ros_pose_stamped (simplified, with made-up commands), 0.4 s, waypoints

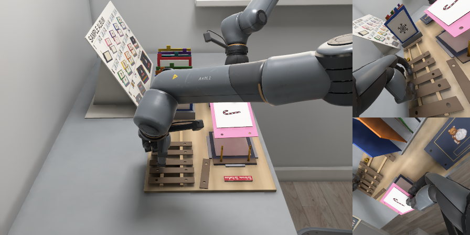R 494 -49 111, -10 96 -28, 4 -28 -96, 0, tips 17 39 123, 24 54 124, 6 54 124, -14 42 56. L 675 133 33, -1 0 -100, -29 96 0, 11, tips 17 -27 107, 26 -65 109, 6 -44 75, -13 -40 67. Base. Camera 551 816 582, 10 -84 -53, -99 -11 -1
right_pose: {position: {x: 0.4938, y: -0.0489, z: 0.1109}, orientation: {x: -0.798, y: -0.044, z: 0.030, w: 0.600}}
right_gripper: {position: 0.0000}
right_thumb: {thumb_x: 0.0169, thumb_y: 0.0386, thumb_z: 0.1228}
right_index: {index_x: 0.0241, index_y: 0.0543, index_z: 0.1245}
right_middle: {middle_x: 0.0056, middle_y: 0.0541, middle_z: 0.1240}
right_ring: {ring_x: -0.0135, ring_y: 0.0422, ring_z: 0.0563}
left_pose: {position: {x: 0.6747, y: 0.1326, z: 0.0332}, orientation: {x: 0.147, y: -0.989, z: 0.000, w: 0.005}}
left_gripper: {position: 0.0110}
left_thumb: {thumb_x: 0.0170, thumb_y: -0.0269, thumb_z: 0.1073}
left_index: {index_x: 0.0256, index_y: -0.0653, index_z: 0.1087}
left_middle: {middle_x: 0.0056, middle_y: -0.0436, middle_z: 0.0749}
left_ring: {ring_x: -0.0131, ring_y: -0.0404, ring_z: 0.0666}
base: {forward: 0.0000, left: 0.0000, turn_left: 0.000}

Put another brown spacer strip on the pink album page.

right_pose: {position: {x: 0.4922, y: -0.0422, z: 0.1051}, orientation: {x: -0.799, y: -0.044, z: 0.029, w: 0.600}}
right_thumb: {thumb_x: 0.0190, thumb_y: 0.0541, thumb_z: 0.1171}
right_index: {index_x: 0.0232, index_y: 0.0445, index_z: 0.1205}
right_middle: {middle_x: 0.0056, middle_y: 0.0467, middle_z: 0.1203}
right_ring: {ring_x: -0.0134, ring_y: 0.0423, ring_z: 0.0563}
left_pose: {position: {x: 0.6746, y: 0.1327, z: 0.0333}, orientation: {x: 0.147, y: -0.989, z: 0.000, w: 0.005}}
left_gripper: {position: 0.0112}
left_thumb: {thumb_x: 0.0170, thumb_y: -0.0265, thumb_z: 0.1073}
left_index: {index_x: 0.0253, index_y: -0.0654, index_z: 0.1086}
left_middle: {middle_x: 0.0056, middle_y: -0.0441, middle_z: 0.0743}
left_ring: {ring_x: -0.0132, ring_y: -0.0404, ring_z: 0.0665}
